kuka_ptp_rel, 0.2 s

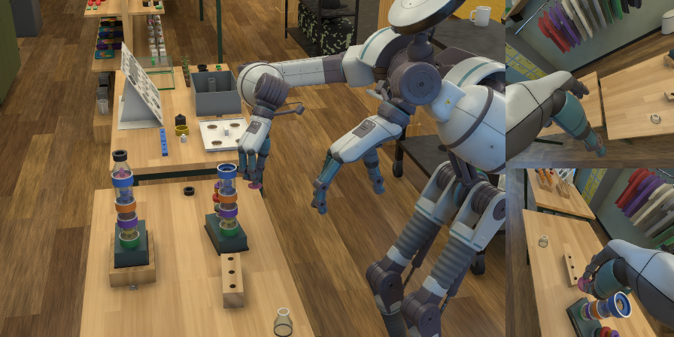R joints 94 51 -65 130 58 -78 46, 614 -81 281, 1 0 -100, 88 48 1, 1, tips 21 46 153, 34 72 154, 9 62 154. L joints 102 75 -44 110 77 -89 30, 662 458 502, 1 0 -100, -100 0 -1, 119, tips 22 14 152, 30 -130 154, 6 -130 154. Torso joints 450. Base. Camera 1311 1374 1123, -38 -81 -45, -90 43 -1

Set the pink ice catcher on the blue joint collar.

R: PTP_REL {A1 3.45, A2 0.83, A3 1.72, A4 -0.58, A5 2.30, A6 -4.11, A7 3.48}
R: GRIP(0.0)
L: PTP_REL {A1 0.12, A2 -0.05, A3 0.05, A4 -0.08, A5 0.02, A6 -0.09, A7 -0.05}
SET_torso({t1 -0.8})
